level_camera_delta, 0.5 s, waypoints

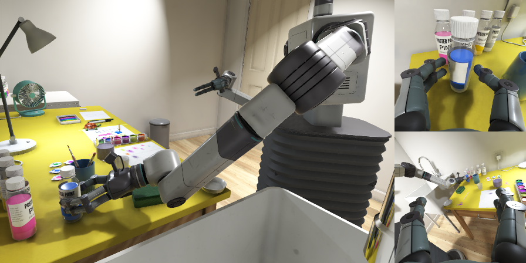R 69 141 1114, -45 12 -88, -82 32 47, 126, tips 0 -75 146, 12 74 147, -12 74 147. L -281 344 511, -93 28 -22, -23 0 97, 52, tips 0 34 145, 12 -34 146, -12 -34 146. Camera 404, 2 30 95, 100 -6 0

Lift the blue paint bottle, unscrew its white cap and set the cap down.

R500500500500500500500 L498500499500500500489t500498500i500509500m500508500
